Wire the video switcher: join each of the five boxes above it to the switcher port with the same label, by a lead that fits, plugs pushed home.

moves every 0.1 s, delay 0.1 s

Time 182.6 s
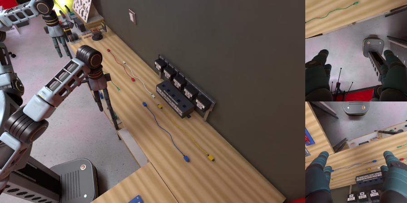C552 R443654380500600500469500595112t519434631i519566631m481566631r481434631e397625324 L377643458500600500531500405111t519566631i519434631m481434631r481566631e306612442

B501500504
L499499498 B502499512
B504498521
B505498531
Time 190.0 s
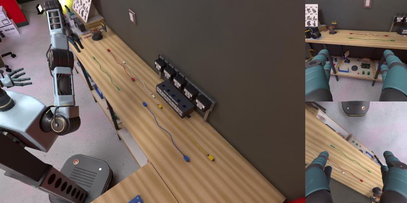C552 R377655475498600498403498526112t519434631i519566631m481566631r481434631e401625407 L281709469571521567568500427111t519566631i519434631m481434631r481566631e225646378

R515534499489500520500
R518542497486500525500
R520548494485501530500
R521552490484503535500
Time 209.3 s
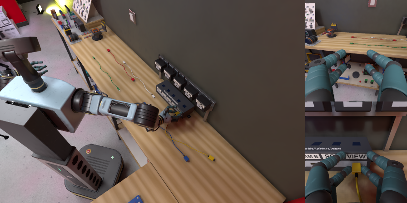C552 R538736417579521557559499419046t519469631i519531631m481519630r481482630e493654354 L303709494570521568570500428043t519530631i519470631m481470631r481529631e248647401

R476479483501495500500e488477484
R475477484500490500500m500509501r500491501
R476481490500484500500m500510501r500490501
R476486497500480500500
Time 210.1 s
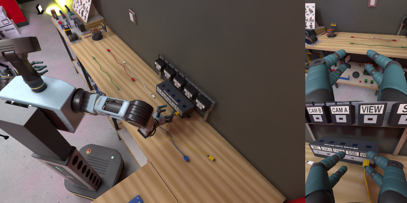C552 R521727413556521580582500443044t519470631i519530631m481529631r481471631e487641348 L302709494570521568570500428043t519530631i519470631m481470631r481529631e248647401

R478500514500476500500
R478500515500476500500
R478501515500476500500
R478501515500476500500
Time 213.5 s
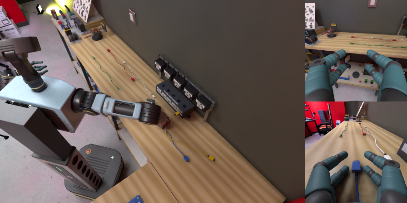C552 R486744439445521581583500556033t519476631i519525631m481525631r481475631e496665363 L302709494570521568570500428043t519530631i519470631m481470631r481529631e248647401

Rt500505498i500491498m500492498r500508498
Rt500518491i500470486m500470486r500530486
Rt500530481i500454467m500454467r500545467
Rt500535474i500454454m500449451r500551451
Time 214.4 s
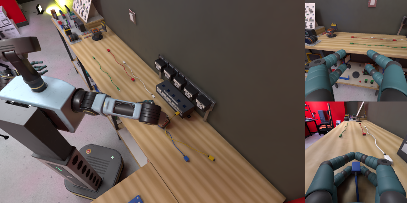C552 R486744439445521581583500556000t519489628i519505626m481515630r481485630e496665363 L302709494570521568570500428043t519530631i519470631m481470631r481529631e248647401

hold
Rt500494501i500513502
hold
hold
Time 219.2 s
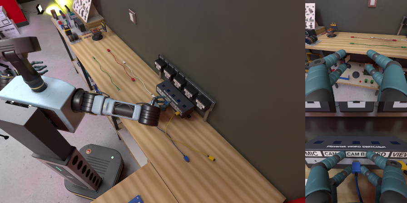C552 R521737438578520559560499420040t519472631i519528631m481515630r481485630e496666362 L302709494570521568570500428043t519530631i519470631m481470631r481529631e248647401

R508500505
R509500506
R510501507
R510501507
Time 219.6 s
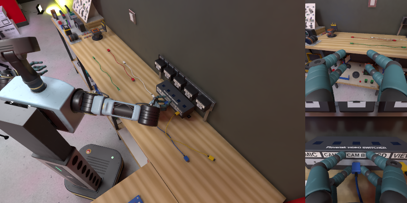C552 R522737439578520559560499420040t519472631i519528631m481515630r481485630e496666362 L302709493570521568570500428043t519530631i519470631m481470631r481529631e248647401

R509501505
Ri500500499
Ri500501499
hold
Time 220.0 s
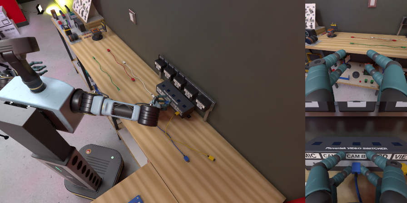C552 R522737439578521559560500420041t519472631i519529631m481515630r481485630e496666363 L302709493570521568570500428043t519530631i519470631m481470631r481529631e248647401

hold
R506501503m500475488r500525488 L503492501
R503500502i500499500m500501500r500501500 L503484501
R501500500t500498500i500502500m500502500r500498500 L503480501
R497499497t500495500i500504500m500504500r500496500 L502481501
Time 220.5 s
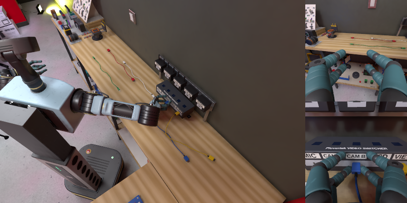C552 R522737439578520559560499420041t519471631i519529630m481517630r481483630e496666363 L302705493570521568570500428043t519530631i519470631m481470631r481529631e249644399

R489493492t500498500i500503501 L500487501
R481485486i500501500
R477478483500495500500i500498500m500509500r500491500 L499497499
R476476483500490500500t500501500i500498500m500510501r500491501e491473479
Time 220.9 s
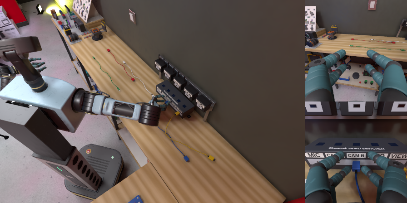C552 R519734437578520559560499420046t519469631i519531631m481520630r481480630e496664361 L303702494570521568570500428043t519530631i519470631m481470631r481529631e250642398

R477477488500484500500r500492501e489468479
R478480494500480500500m500505501r500495501e488468481
R479482501500478500500e488470485 L500500499
R479484505500477500500
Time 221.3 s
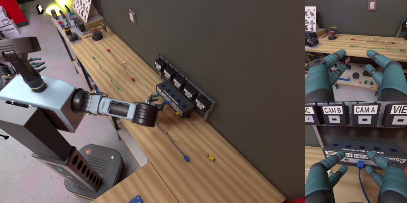C552 R509725433564520575576499435044t519469631i519530631m481529631r481471631e492651353 L302702494570521568570500428043t519530631i519470631m481470631r481529631e250642398

R479485508500476500500
R479485509500476500500
R480485510500476500500
R480486511500476500500
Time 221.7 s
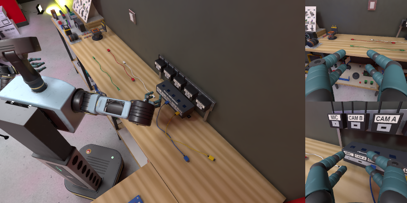C552 R503721436544520588589499455044t519470631i519530631m481529631r481470631e489645351 L302702494570521568570500428043t519530631i519470631m481470631r481529631e250642398

R480487512500476501500
R480487512500476501500
R480487512500476500500
R480487512500476500500
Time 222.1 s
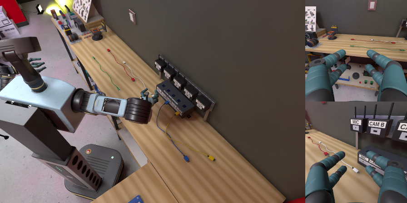C552 R494715441514520597599500486044t519470631i519530631m481529631r481470631e486638349 L302702494570521568570500428043t519530631i519470631m481470631r481529631e250642398

R480487513500476500500
R480487513500476500500
R480487513500476500500
R480487513500477500500
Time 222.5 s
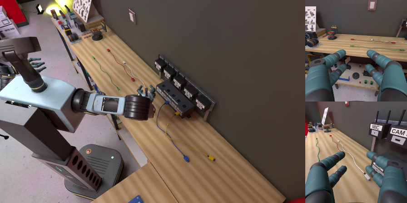C552 R486711446486520597599500514044t519470631i519530631m481529631r481470631e485636352 L302702494570521568570500428043t519530631i519470631m481470631r481529631e250642398

R480487512500482500500
R481487511500487500500
R486491507
hold
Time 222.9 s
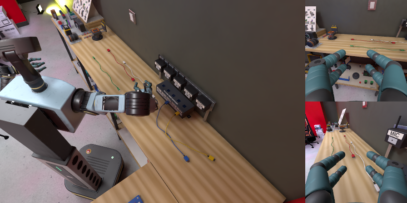C552 R479707450469521593595500531044t519470631i519530631m481529631r481470631e486634354 L302702494570521568570500428043t519530631i519470631m481470631r481529631e250642398

R498498500500499500500
hold
hold
R500500500
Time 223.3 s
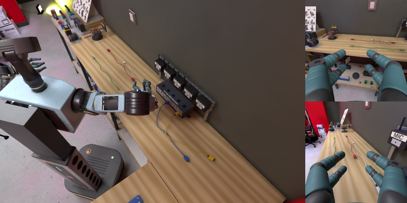C552 R479706450469521593595500532044t519470631i519530631m481529631r481470631e486634354 L302702494570521568570500428043t519530631i519470631m481470631r481529631e250642398

R500498500 L500497499
R500491500e500492500 L500490499e500491499
R500482499e500482500 L500481499e500482499
R500474499e499474500 L500474500e500475500
R500471499e499472499 L500472500e500473499
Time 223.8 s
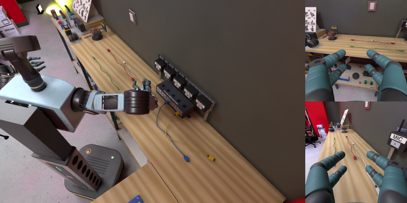C552 R479703450469521593595500532044t519470631i519530631m481529631r481470631e485629354 L302698494570521568570500428043t519530631i519470631m481470631r481529631e250637398

R500473499e500474500 L500474500e500474500
R500480499e502480501 L500480499e499479501
hold
hold
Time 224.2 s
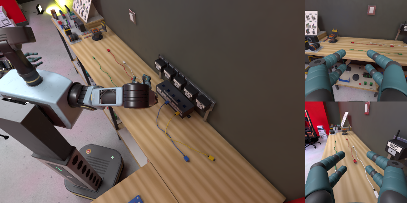C552 R479694450469521593595500532044t519470631i519530631m481529631r481470631e486621354 L302689494570521568570500428043t519530631i519470631m481470631r481529631e250630398

hold
hold
B500500499
B500500495
B500501487
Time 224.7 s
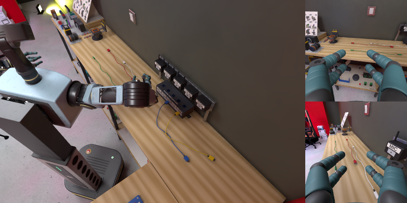C552 R479694449469521593595500532044t519470631i519530631m481529631r481470631e486621354 L303689494570521568570500428043t519530631i519470631m481470631r481529631e250630399

B500501479
B500501472
B500502466
B501502459
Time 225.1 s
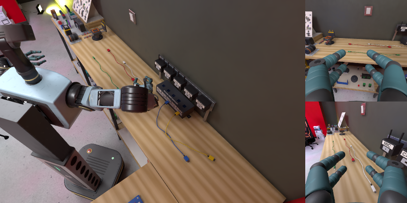C552 R483694443474521594596500527044t519470631i519530631m481529631r481470631e484621348 L309689497574521564566500424043t519530631i519470631m481470631r481529631e251630405

L499500500 B501502452
B501503445
R500500500 B500503440
B500503435
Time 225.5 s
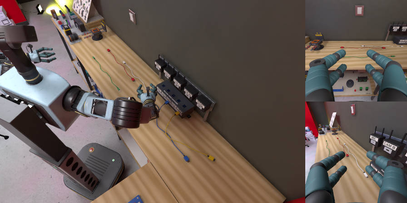C552 R491694424490521597599500510044t519470631i519530631m481529631r481470631e475621327 L329689506583521551552500415043t519530631i519470631m481470631r481529631e258630427

B501503431
B501504427
B501504424
B501504421
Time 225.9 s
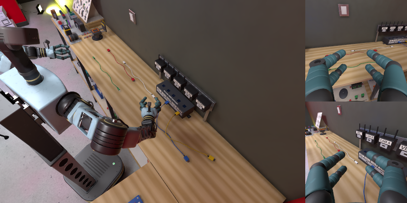C552 R497694401508521597600500492044t519470631i519530631m481529631r481470631e465621311 L353689512591521535536500407043t519530631i519470631m481470631r481529631e267630445

B501504418
B501504417
B501504417
B501504417
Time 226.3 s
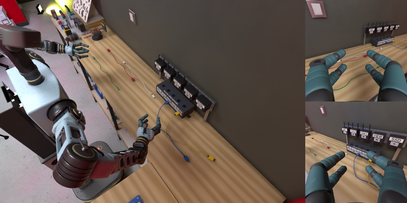C552 R498694370532521593595500468044t519470631i519530631m481529631r481470631e445621290 L385689512597521511512500401043t519530631i519470631m481470631r481529631e286630468

B501504417
B501504419
B501504421
B501503424
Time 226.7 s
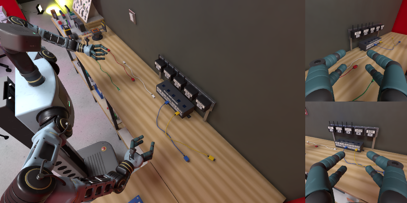C552 R490694335556521580582500443044t519470631i519530631m481529631r481470631e414621271 L421689503596521484483500401043t519530631i519470631m481470631r481529631e316630490

B501503427
B500503431
B500503436
B501503441
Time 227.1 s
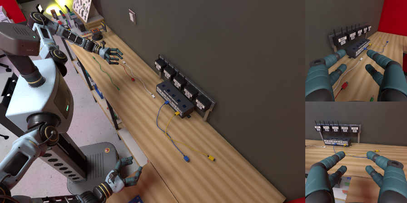C552 R477694310572521566568500426044t519470631i519530631m481529631r481470631e389621264 L446689489591521463462500407043t519530631i519470631m481470631r481529631e340630499

B501503446
B500503452
B500502459
B501502466
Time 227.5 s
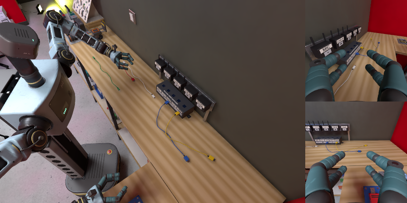C552 R464694294582521554555500417044t519470631i519530631m481529631r481470631e372621263 L462689476584521450448500414043t519530631i519470631m481470631r481529631e358630502

B501501473
B500501481
B500500488
hold
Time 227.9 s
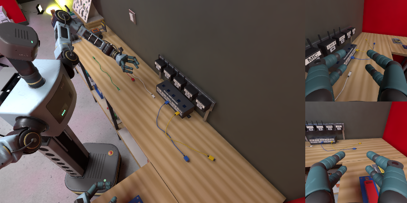C552 R458694287585521548549500413044t519470631i519530631m481529631r481470631e365621263 L469689469580521443442500418043t519530631i519470631m481470631r481529631e366630503

hold
hold
hold
L500502498
L501511490500503500500
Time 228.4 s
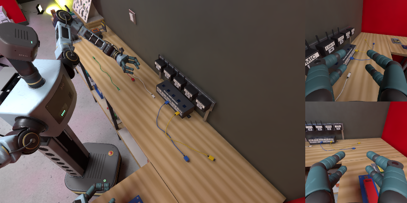C552 R457694287586521547548500412044t519470631i519530631m481529631r481470631e364621263 L470689468580521443442500419043t519530631i519470631m481470631r481529631e366630503

L504525476499507500500e517524512
L506539461499512500500e528538516
L506544451500514500500e534543515
L503538454501513500500e532536510
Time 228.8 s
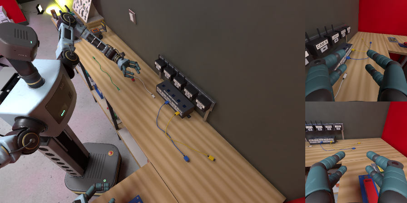C552 R457694287586521547548500412044t519470631i519530631m481529631r481470631e364621263 L471698459574520436435499424043t519530631i519470631m481470631r481529631e374641507

L501524468501509500500
hold
hold
hold
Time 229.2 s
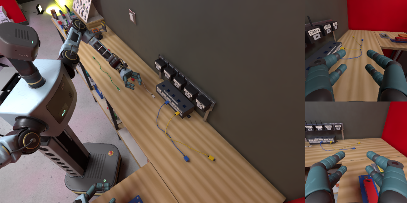C552 R457694287586521547548500412044t519470631i519530631m481529631r481470631e365621263 L472706449567520429427500431043t519530631i519470631m481470631r481529631e380646509

hold
hold
L505508504
L511518508
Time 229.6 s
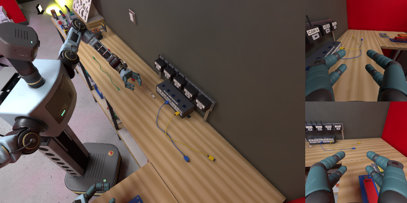C552 R457694287586521547548500412044t519470631i519530631m481529631r481470631e365621263 L472707449567521429427500431043t519530631i519470631m481470631r481529631e380647509

L518529514
L524536518
L527542520
L528543520
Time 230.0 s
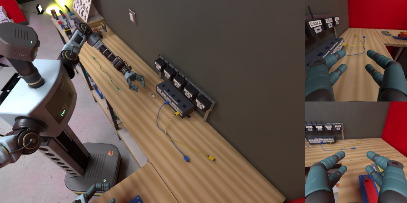C552 R457694287586521547548500412044t519470631i519530631m481529631r481470631e364621263 L480718454567520428427500432043t519530631i519470631m481470631r481529631e390655509

L525541518
L522536516
L518530513
L515523511
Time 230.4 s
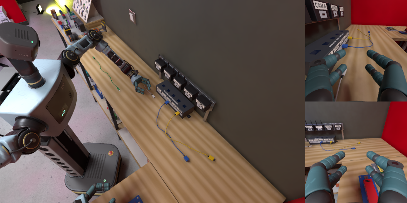C552 R457694287586521547548500412044t519470631i519530631m481529631r481470631e365621263 L488732460567520428427500432043t519530631i519470631m481470631r481529631e400664506

L509514507
hold
hold
L499500500
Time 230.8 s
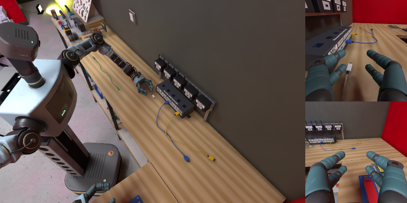C552 R457694287586521547548500412044t519470631i519530631m481529631r481470631e364621263 L491735462567520429427500432043t519530631i519470631m481470631r481529631e403667505

hold
hold
L500500500t500495500i500505500m500505500r500495500
L502501500500498500500
L504503500t500495500i500505500m500505500r500495500
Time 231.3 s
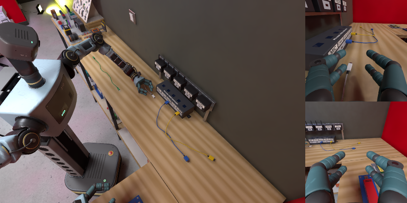C552 R457694287586521547548500412044t519470631i519530631m481529631r481470631e364621263 L491736462568521429428500431037t519526631i519473631m481473631r481527631e403667505

L504504500501497500500i500502500m500502500r500498500
L504504500501497500500t500488497i500518495m500518495r500482495
L504504500500497500500t500497500i500503500m500503500r500497500
L504504500500497500500t500486495i500521492m500521492r500479492
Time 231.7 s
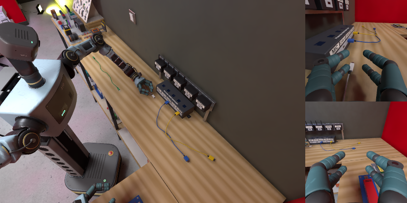C552 R457694287586521547548500412044t519470631i519530631m481529631r481470631e364621263 L493737462570521432430500428018t519518630i519484629m481484629r481516629e404669505

L504505500500497500500t500504501i500495502m500495502r500505502
L504504500500496500500r500507502
L504504500500496500500
L503505500t500503501
